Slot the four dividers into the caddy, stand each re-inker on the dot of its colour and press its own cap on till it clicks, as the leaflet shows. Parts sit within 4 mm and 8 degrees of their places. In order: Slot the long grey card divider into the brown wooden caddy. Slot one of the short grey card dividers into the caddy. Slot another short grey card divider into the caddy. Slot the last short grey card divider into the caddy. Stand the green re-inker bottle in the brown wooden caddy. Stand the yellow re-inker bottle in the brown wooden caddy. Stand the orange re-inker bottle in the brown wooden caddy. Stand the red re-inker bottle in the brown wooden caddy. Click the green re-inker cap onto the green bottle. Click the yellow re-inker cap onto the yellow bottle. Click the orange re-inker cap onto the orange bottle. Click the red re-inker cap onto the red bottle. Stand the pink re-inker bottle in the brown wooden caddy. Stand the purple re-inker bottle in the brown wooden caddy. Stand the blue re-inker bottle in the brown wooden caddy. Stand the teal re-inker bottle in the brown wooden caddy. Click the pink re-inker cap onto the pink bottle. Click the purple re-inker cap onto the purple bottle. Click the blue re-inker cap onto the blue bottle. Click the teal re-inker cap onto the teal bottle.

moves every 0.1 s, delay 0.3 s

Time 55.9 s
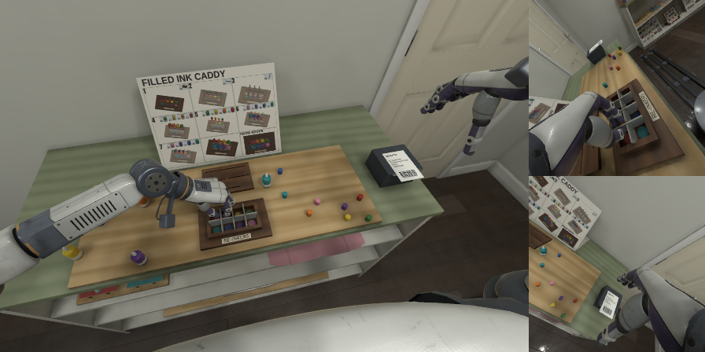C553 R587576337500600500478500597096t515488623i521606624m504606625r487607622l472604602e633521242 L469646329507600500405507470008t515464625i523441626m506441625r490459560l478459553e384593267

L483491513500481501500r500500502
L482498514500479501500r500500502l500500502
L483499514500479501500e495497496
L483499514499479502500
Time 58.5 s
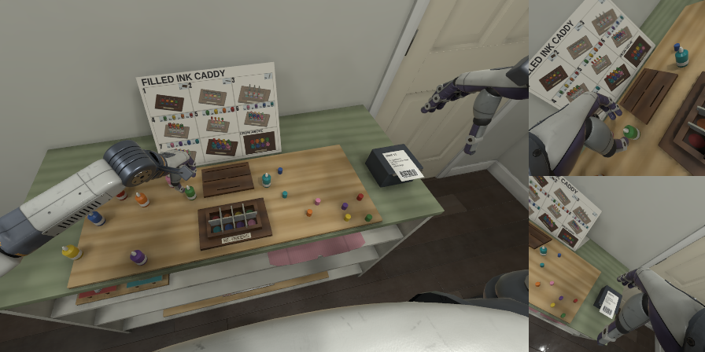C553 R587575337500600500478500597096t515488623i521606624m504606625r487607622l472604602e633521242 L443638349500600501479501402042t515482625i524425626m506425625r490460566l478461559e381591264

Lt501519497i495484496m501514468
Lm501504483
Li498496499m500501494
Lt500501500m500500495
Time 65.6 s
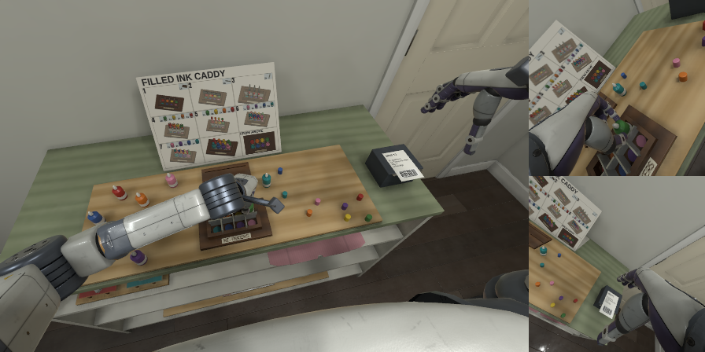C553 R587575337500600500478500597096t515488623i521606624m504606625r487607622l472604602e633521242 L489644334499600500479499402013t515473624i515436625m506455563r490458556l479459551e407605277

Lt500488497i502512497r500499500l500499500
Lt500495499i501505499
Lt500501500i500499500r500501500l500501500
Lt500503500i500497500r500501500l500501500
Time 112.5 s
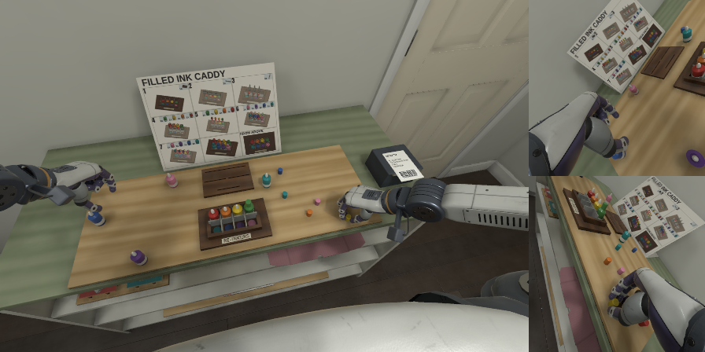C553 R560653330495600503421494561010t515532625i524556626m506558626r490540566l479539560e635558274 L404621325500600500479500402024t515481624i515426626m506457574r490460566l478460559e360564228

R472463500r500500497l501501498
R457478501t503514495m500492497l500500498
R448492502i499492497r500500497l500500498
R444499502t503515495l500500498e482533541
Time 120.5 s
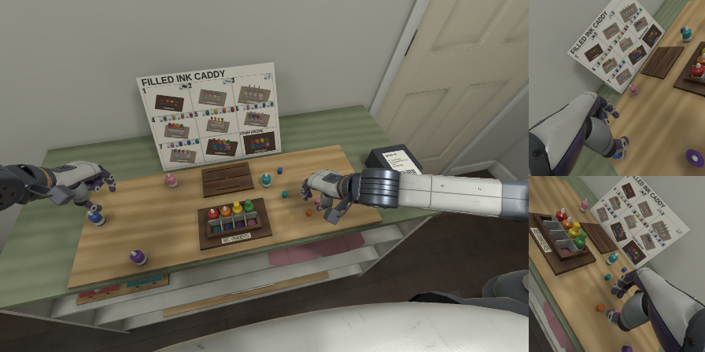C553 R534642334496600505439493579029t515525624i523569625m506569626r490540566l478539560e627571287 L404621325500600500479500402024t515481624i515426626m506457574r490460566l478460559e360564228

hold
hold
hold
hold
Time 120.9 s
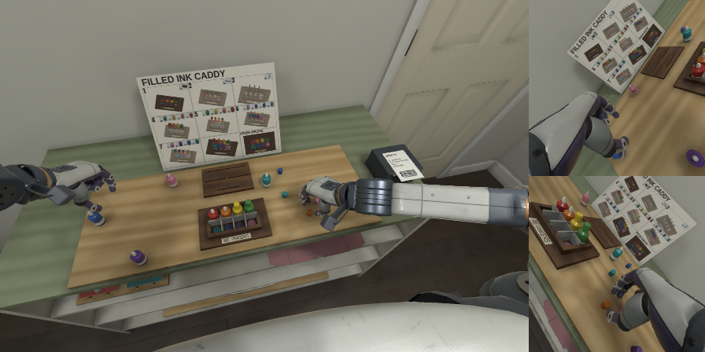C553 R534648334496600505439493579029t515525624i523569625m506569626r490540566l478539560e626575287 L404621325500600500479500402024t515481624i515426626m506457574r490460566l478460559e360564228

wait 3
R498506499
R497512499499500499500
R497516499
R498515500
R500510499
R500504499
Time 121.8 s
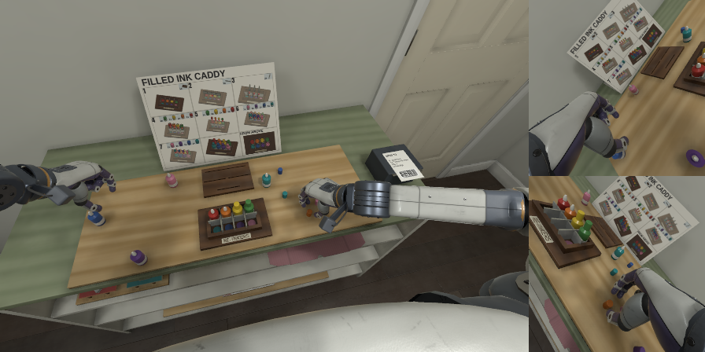C553 R533650334496600505439494579029t515525624i523569625m506569626r490540566l478539560e625576288 L404621325500600500479500402024t515481624i515426626m506457574r490460566l478460559e360564228

hold
Rt500505500i500495500m500494500
hold
Ri500495500m500494500
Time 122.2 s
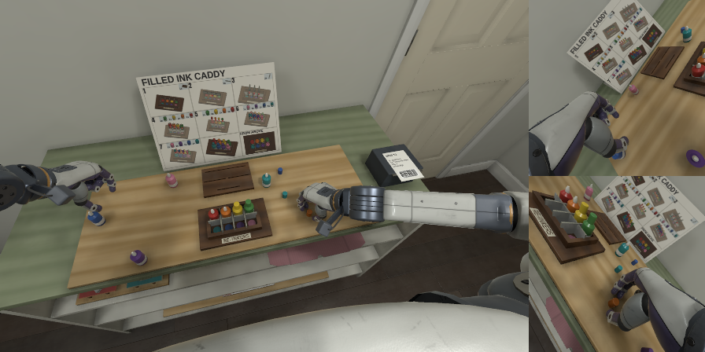C553 R533654334497600505439494579029t515525624i523569625m506569626r490540566l478539560e624579288 L404621325500600500479500402024t515481624i515426626m506457574r490460566l478460559e360564228

Rt500504500i500495500m500494499
Ri500495500m500494500
Rt500503500i500495500m500495500
Rt500504500i500495500m500495500
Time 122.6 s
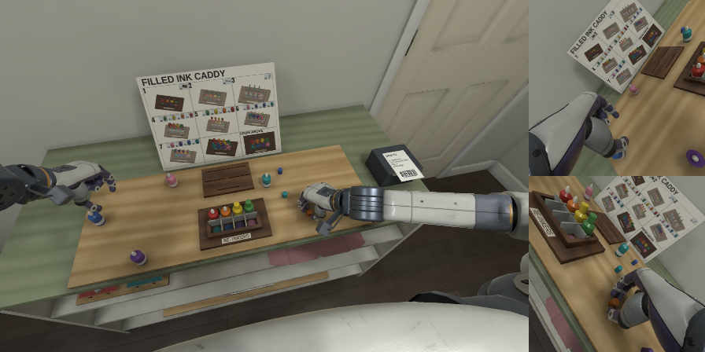C553 R533654334497600505439494579019t515529624i523564625m506563626r490540566l478539560e624579288 L404621325500600500479500402024t515481624i515426626m506457574r490460566l478460559e360564228

Rt499499500i500495500m500499500
R500498500i500495500
R500489500t500502499i500499499m500498499
R500477500t501511498i499498499m500495498r500500499l501501499
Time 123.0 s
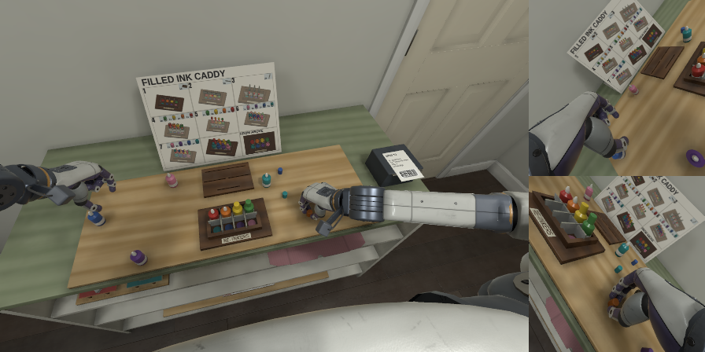C553 R533654334497600505439494579011t516532625i524558626m507557626r490540566l478539560e624579288 L404621325500600500479500402024t515481624i515426626m506457574r490460566l478460559e360564228

R500463501t502516496i499496498m499493497r500500497l501500497
R497454500t501513496l501501497e506479502
R484456499t501513496i499494498m499492497r500500497e497488512
R468466498t501513496i499493498m500491496r500500497l501500497
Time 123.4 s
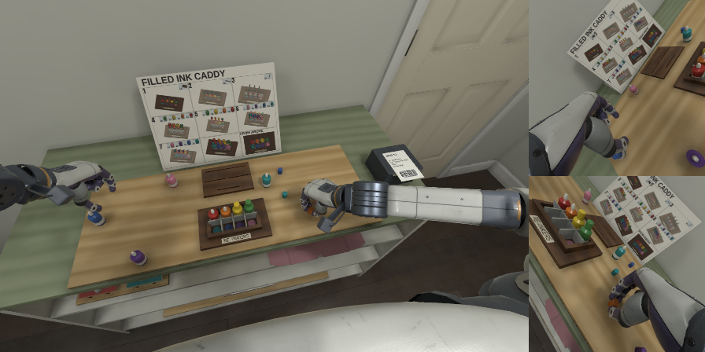C553 R533648334497600505439494579009t515533624i523556625m507557626r490540566l479539559e625577288 L404621325500600500479500402024t515481624i515426626m506457574r490460566l478460559e360564228

R452480497t502514495i498492497l500500498
R444492497t502515495r500500497l500500498
R441499496r500501497l500500498
R441500496t502516495m499492496l500501498
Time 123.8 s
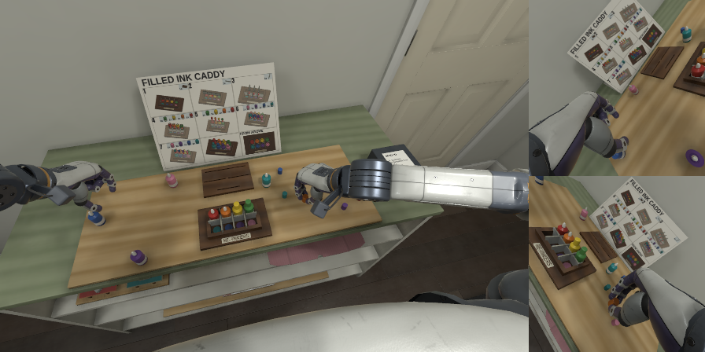C553 R525632334497600505439494579006t515534624i524556625m506556625r490540562l479539555e623573292 L404621325500600500479500402024t515481624i515426626m506457574r490460566l478460559e360564228

R440500495e442527533
R440500495i498492497r500501498l500501498e440522529
R441500496t502516494e440518524
R445501496t502517494i498491496m500491495r500501498l500501499e443516517
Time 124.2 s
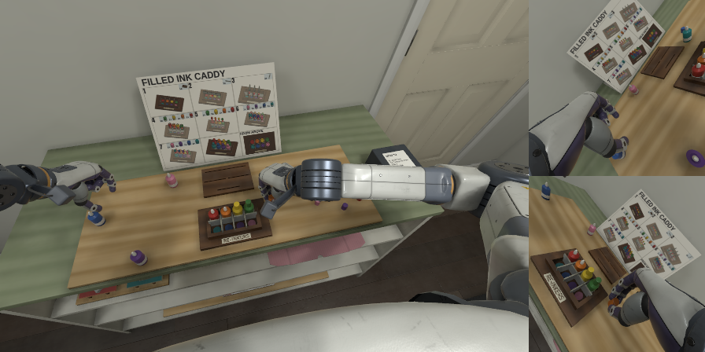C553 R501632332497600504439495579006t515535624i524556625m506556625r490541559l478540553e605587307 L404621325500600500479500402024t515481624i515426626m506457574r490460566l478460559e360564228

R458505497r500501499l500501499e456512510
R473509498e473509503
R487508499
R495504499
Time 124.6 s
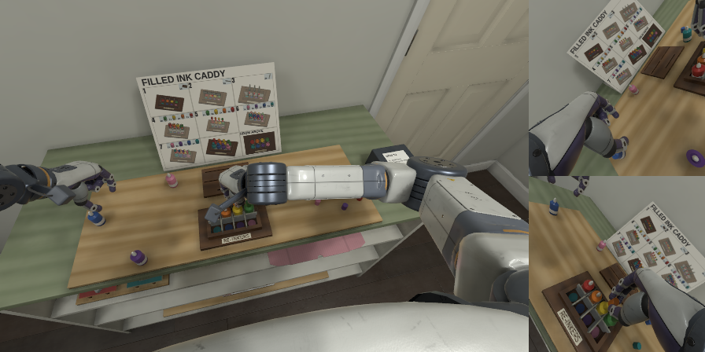C553 R478632330497600504439495579006t515535624i523556625m506556625r490542557l478541551e580594316 L404621325500600500479500402024t515481624i515426626m506457574r490460566l478460559e361564228

R499501500
hold
hold
R500500500
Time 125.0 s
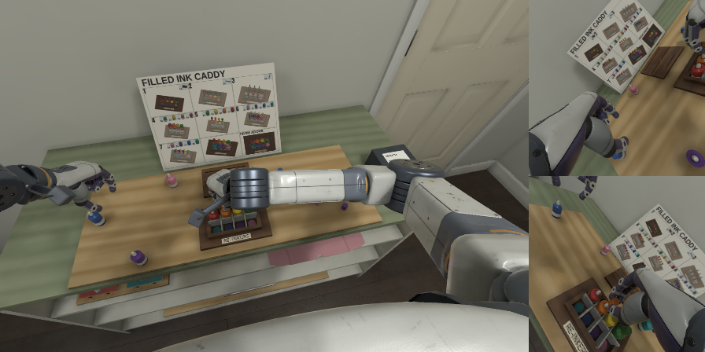C553 R473635329497600505439495579006t515535624i524556625m506556625r490542556l478542551e572597317 L404621325500600500479500402024t515481624i515426626m506457574r490460566l478460559e360564228

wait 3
R500504500
R500508500
R500510499
R500509499
R500507500
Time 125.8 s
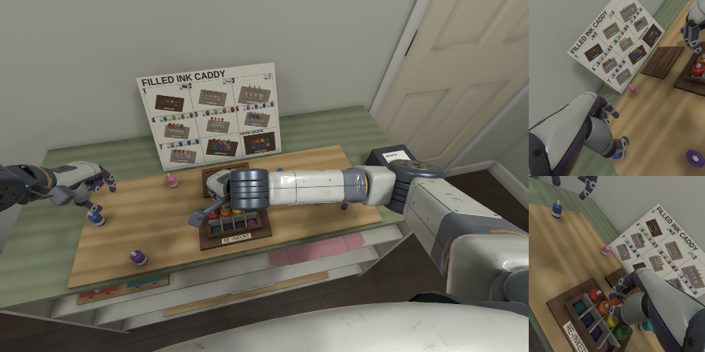C553 R473636330497600505439494579006t515535624i524556625m506556625r490542556l478542551e573597317 L404621325500600500479500402024t515481624i515426626m506457574r490460566l478460559e360564228

R500505501
R500506500
R500507500
R500508500
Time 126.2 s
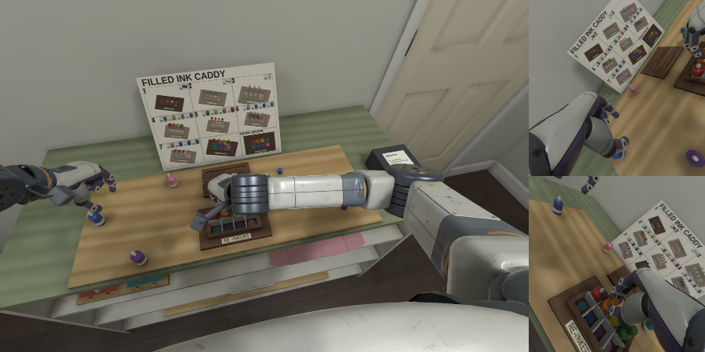C553 R473639329497600505439494579006t515535624i524556625m506556625r490542556l478542551e573599316 L404621325500600500479500402024t515481624i515426626m506457574r490460566l478460559e360564228

R500511500
hold
R501508499
R501504499m500492497r499501499
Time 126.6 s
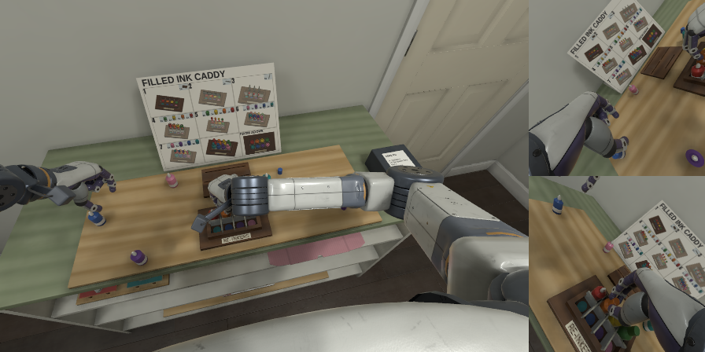C553 R473640330496600505439494579006t515535624i523555625m506555625r490542556l478542551e573600316 L404621325500600500479500402024t515481624i515426626m506457574r490460566l478460559e360564229

R501499500
R501494500
R500490500
R500491500
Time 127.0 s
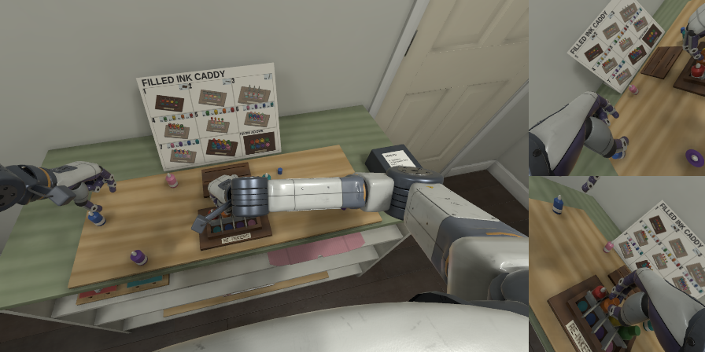C553 R473640330496600505439494579006t515535624i523555625m506555625r490543556l478542551e573600315 L404621325500600500479500402024t515481624i515426626m506457574r490460566l478460559e360564228

hold
R500499500
hold
hold
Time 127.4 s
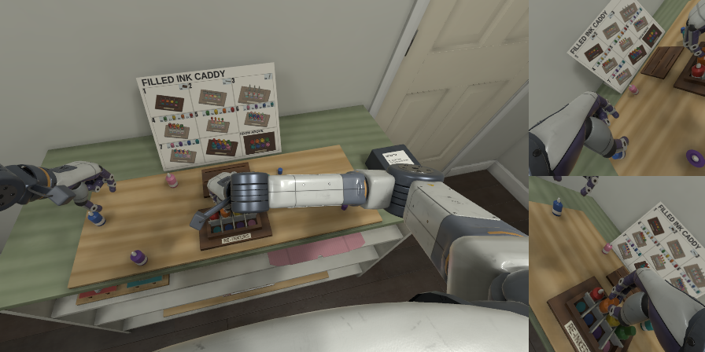C553 R473637329497600505439494579006t515535624i524556625m506556625r489543556l478542551e573599316 L404621325500600500479500402024t515481624i515426626m506457574r490460566l478460559e360564228

R500503500
R500506500e501499501
R500508500
R500507500t501513496i499494498m499493497
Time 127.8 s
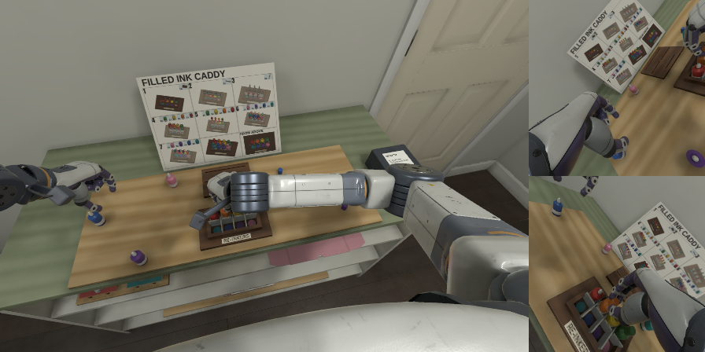C553 R473637329497600505439494579006t515535624i524556625m506556625r489543556l478542551e573599316 L404621325500600500479500402024t515481624i515426626m506457574r490460566l478460559e360564228

Rt500504499i500498499m500498499
Rt500499500i500501500m500501500
Rt500497500i500503500m501504500
Rt500496500i500504500m500504500
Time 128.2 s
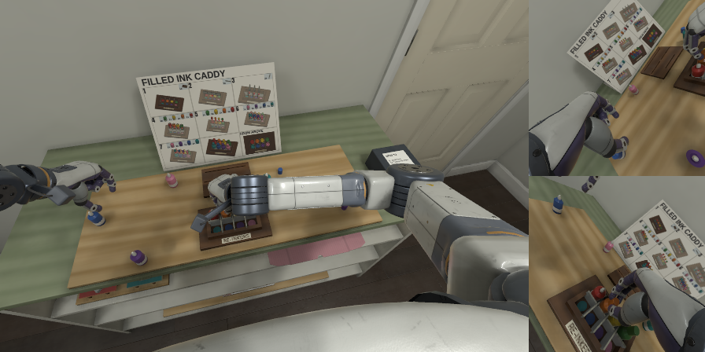C553 R473640329497600505439494579006t515535624i524556625m506556625r489543556l478542551e573599316 L404621325500600500479500402024t515481624i515426626m506457574r490460566l478460559e360564228

hold
Rt500499500m500502500
R500500500i500502500m500503500r500498504l501498504
Ri500502500r500499504l500499503
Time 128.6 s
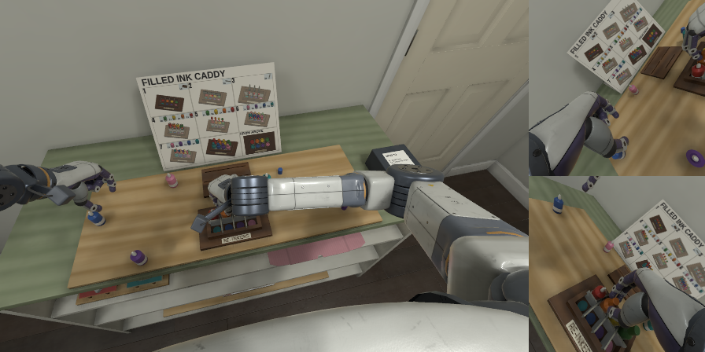C553 R473640329497600505439494579013t515531624i524559625m506560625r489543556l478542551e573599316 L404621325500600500479500402024t515481624i515426626m506457574r490460566l478460559e360564228

Rr500498507l501498506
Ri500501500
Rr500500504l500500503
R500498500r500500502l500500502
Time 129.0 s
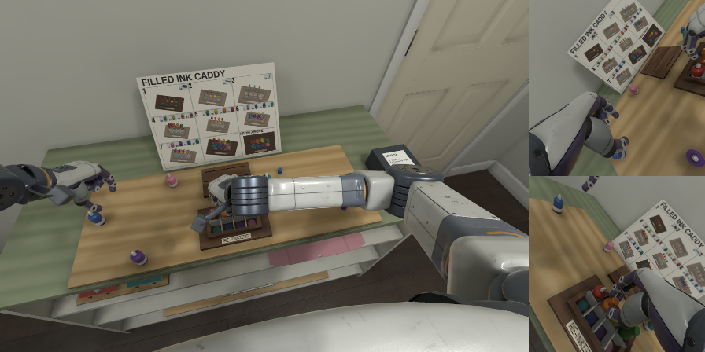C553 R473640329497600505439494579017t515530624i524562625m506563625r490542559l478540554e573599316 L404621325500600500479500402024t515481624i515426626m506457574r490460566l478460559e360564228

R501489500r500500502
R504480501t500494500i500507500m500506500
R518475504r500500502l501500501
R534477506
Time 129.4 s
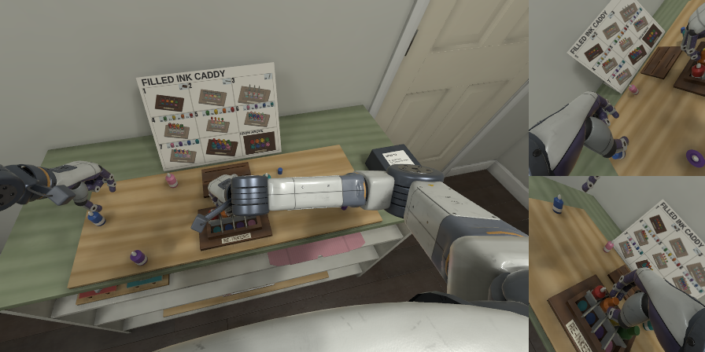C553 R473639329497600505439495579017t515530624i524562625m506563625r490541564l478540558e573599316 L404621325500600500479500402024t515481624i515426626m506457574r490460566l478460559e360564228

R548486508m500502500e550481492
R554496510e557480485
R557501511e559479478
R557502510e558477473
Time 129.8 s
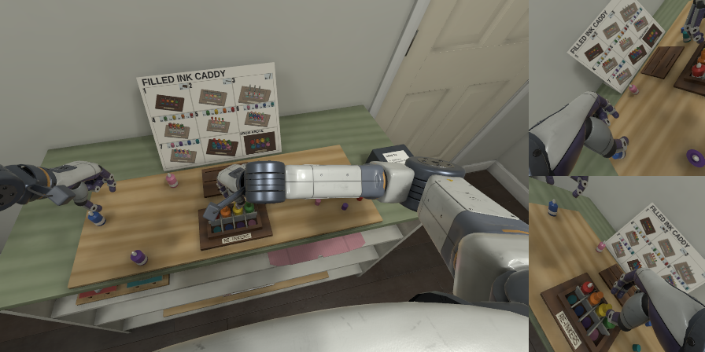C553 R482630331497600505439494579029t515525624i524569625m506569625r490541566l479539559e580595317 L404621325500600500479500402024t515481624i515426626m506457574r490460566l478460559e361564228

R557502510e555473470
R557502510
R557501511
R557501511
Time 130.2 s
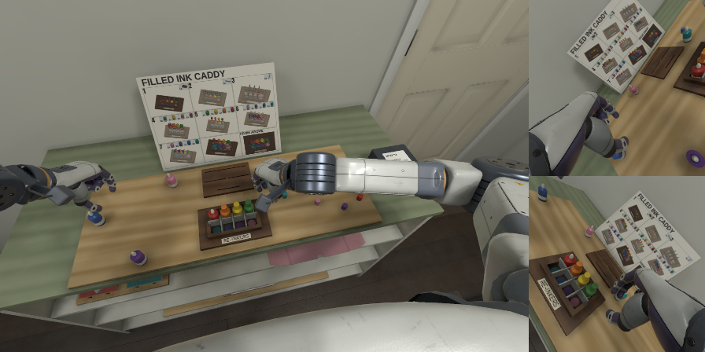C553 R505631335497600505439494579029t515525624i524569625m506569625r490541566l479539559e602586309 L404621325500600500479500402024t515481624i515426626m506457574r490460566l478460559e360564228

R556502510
R557502510500500501500
R556501510
R557501511
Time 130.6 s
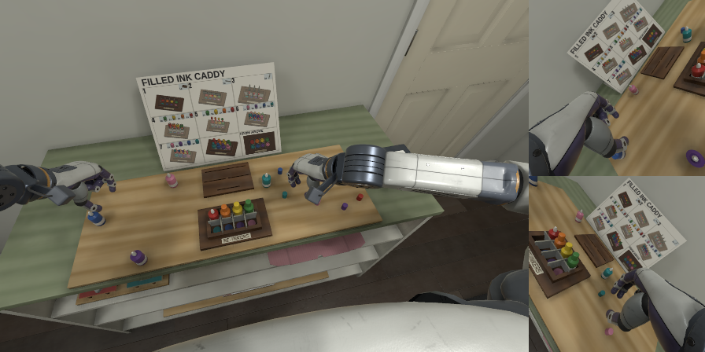C553 R528631340497600505439494579029t515525624i524569625m506569625r490541566l479539559e621574295 L404621325500600500479500402024t515481624i515426626m506457574r490460566l478460559e360564228

R557502511
R557503511
R557506510
R552511509
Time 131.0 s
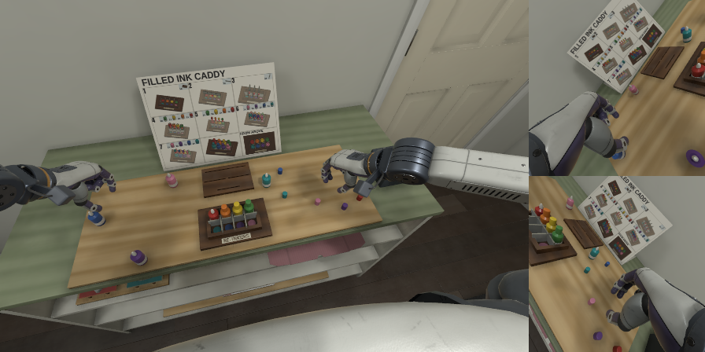C553 R550632344496600505439494579029t515525624i524569625m506569625r490541566l479539559e632561281 L404621325500600500479500402024t515481624i515426626m506457574r490460566l478460559e360564228

R537524506
R519535504
R506536502
R501527501
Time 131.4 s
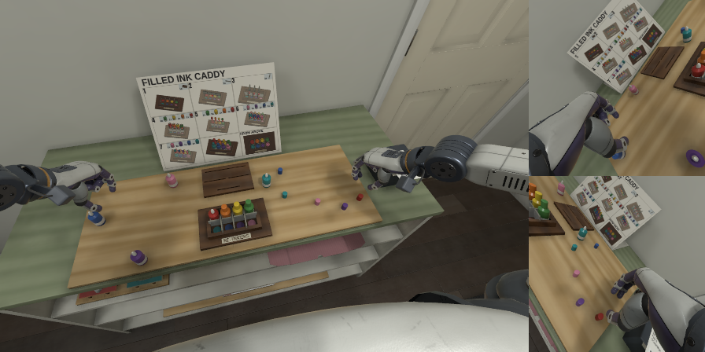C553 R572635348496600505439494579029t515525624i524569625m506569625r490541566l479539559e636552271 L404621325500600500479500402024t515481624i515426626m506457574r490460566l478460559e360564228

R500516500
R500507499
hold
hold
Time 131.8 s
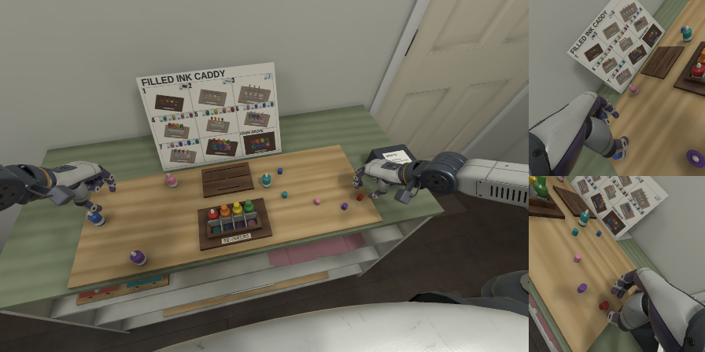C553 R575647348496600505439494579029t515525624i524569625m506569625r490541566l479539559e635556273 L404621325500600500479500402024t515481624i515426626m506457574r490460566l478460559e360564228

hold
hold
R500500500
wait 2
R498506499
R496512498
R496516498
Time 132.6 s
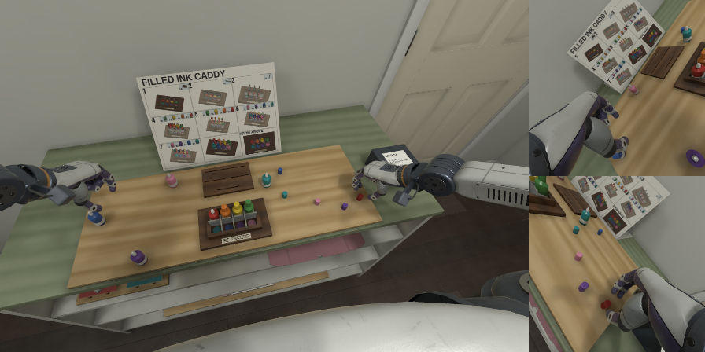C553 R575648348496600505439494579029t515525624i524569625m506569625r490541566l479539559e635557274 L404621325500600500479500402024t515481624i515426626m506457574r490460566l478460559e360564228

R498515500
R500510500
R500504500
hold
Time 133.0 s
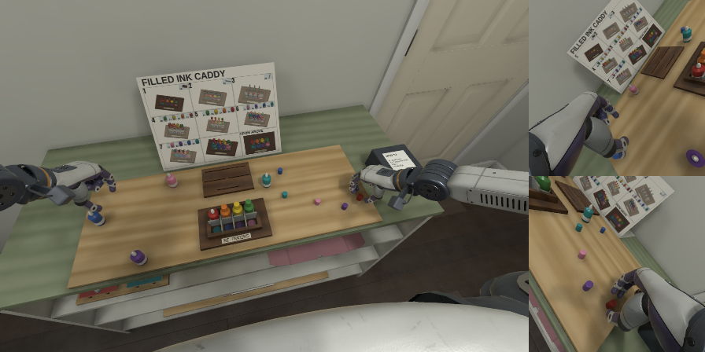C553 R573653348496600505439494579029t515525624i524569625m506569625r490541566l479539559e634559275 L404621325500600500479500402024t515481624i515426626m506457574r490460566l478460559e360564228

Rt500505500i500496500m500495500
hold
Rm500495500
Rt500504500i500496500m500495500
Rm500495500
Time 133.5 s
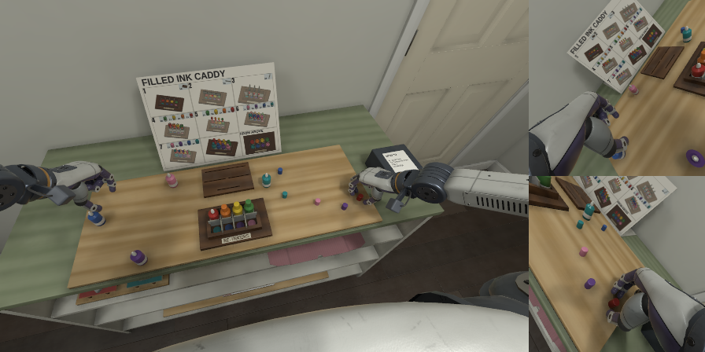C553 R574655348496600505439494579028t515525624i524569625m506568625r490541566l479539559e634560276 L404621325500600500479500402024t515481624i515426626m506457574r490460566l478460559e360564228

Rt500503501i500496501m500495500
Rt500503500i500496500m500494499
Rt500504500i499495500m500495500
R500498500t500501500i499494500m500499500
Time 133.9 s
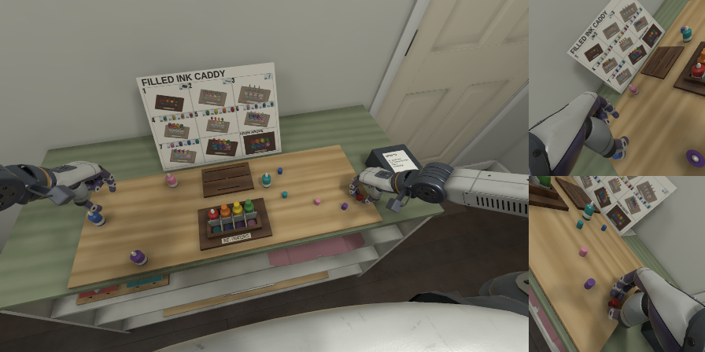C553 R573655348496600505439494579016t515531624i524563625m506561626r490541566l479539559e634560276 L404621325500600500479500402024t515481624i515426626m506457574r490460566l478460559e360564228

R500489500
R500476500t500502499i500499499m500498499
R500461500t500510497i500498498m500495498r500500499
R497453499t501516495i499495498m499493497r500500497l500500497
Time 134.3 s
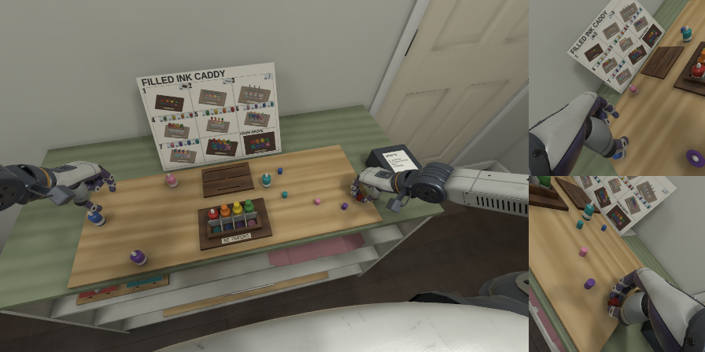C553 R574654348496600505439494579010t516533625i524558626m506557626r490541566l479539559e634560276 L404621325500600500479500402024t515481624i515426626m506457574r490460566l478460559e360564228

R482455497
R465466493t501513496i499494498m499493497r500500497l501500497
R451482491t501513496i499493497r500500497l501501498
R444493491t501514495i498492497m500492496l501501498
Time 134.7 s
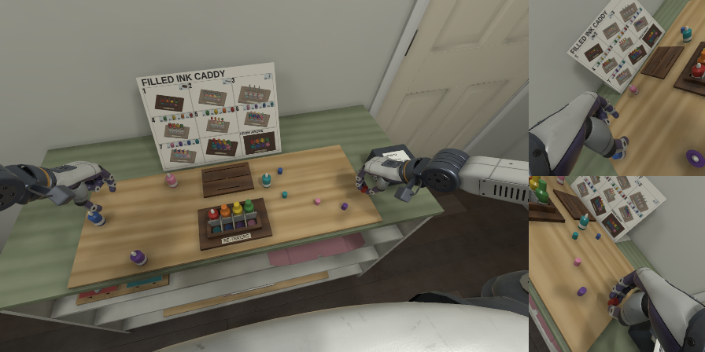C553 R573641348496600505439494579007t516535624i524558625m506556625r490541565l479539559e636554272 L404621325500600500479500402024t515481624i515426626m506457574r490460566l478460559e360564228

R441500490t501515495r500500497l500500498e487526531
R440501489t501517494m500492496l500500498
R440500490i499492497r500501497l500500498
R441500489i499491497m500491496r500501497l500501498
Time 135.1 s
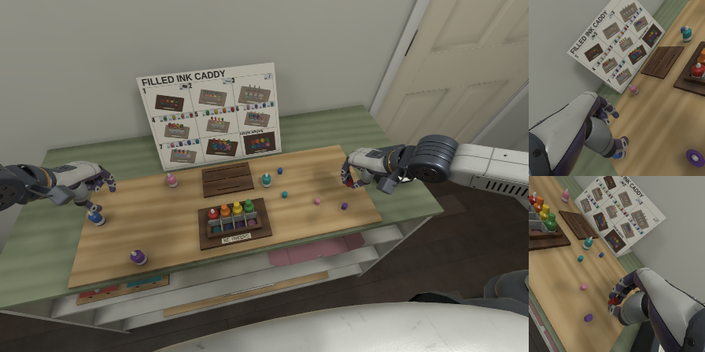C553 R556632345496600505439494579006t516535624i524557625m506556625r490541561l479540555e634557276 L404621325500600500479500402024t515481624i515426626m506457574r490460566l478460559e360564228

R440500489t501517494l500501498
R441500489r500501498
R440500489e455534538
R441500490e450531536
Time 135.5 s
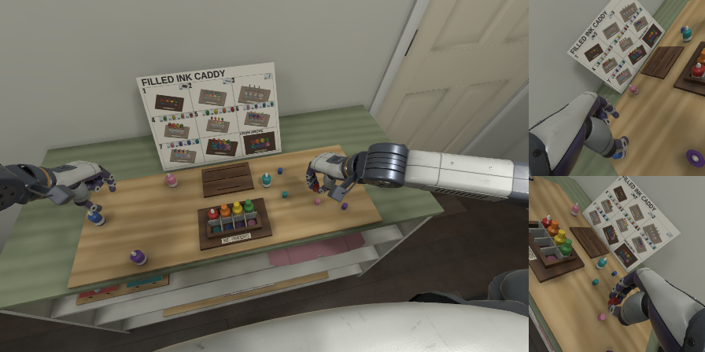C553 R532632340496600505439494579006t516536624i524557625m506556625r490541558l479540553e626569290 L404621325500600500479500402024t515481624i515426626m506457574r490460566l478460559e360564228

R440500490e445529534
R441500489e443527529
R440499489e439523526
R441499489
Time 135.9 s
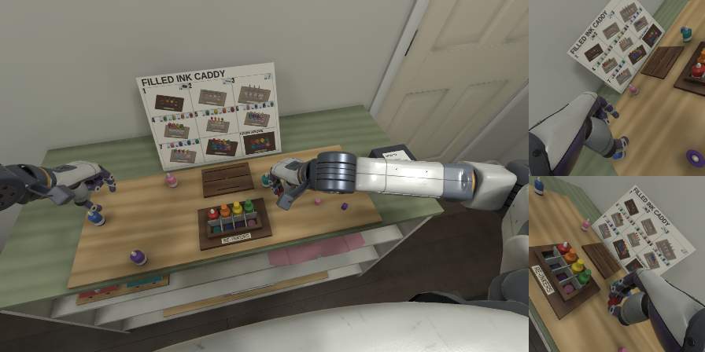C553 R508632336496600505439494579006t516535624i524557625m507556625r490542557l478541551e608583305 L404621325500600500479500402024t515481624i515426626m506457574r490460566l478460559e360564228

R441500489
R444502489
R457505492
R472509495e471506502
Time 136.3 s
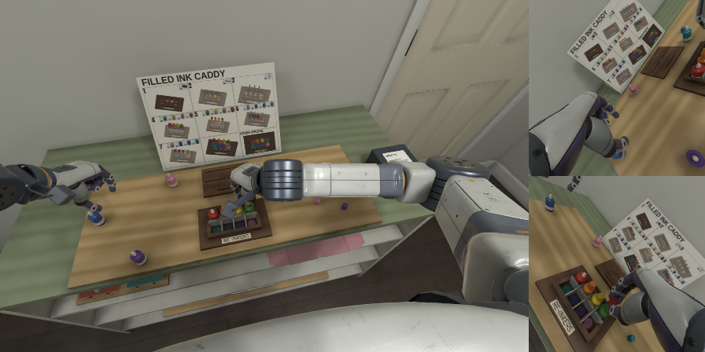C553 R484631332496600505439494579006t516535624i524557625m507556625r490542556l478541551e585593316 L404621325500600500479500402024t515481624i515426626m506457574r490460566l478460559e360564228

R486508498
R495504499
hold
R500500500
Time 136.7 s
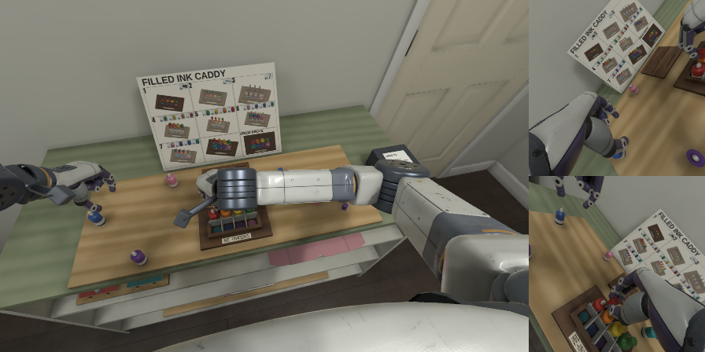C553 R466634328496600505439494579006t516535624i524557625m507556625r490542556l478541551e566598318 L404621325500600500479500402024t515481624i515426626m506457574r490460566l478460559e361564228

hold
hold
hold
hold
hold
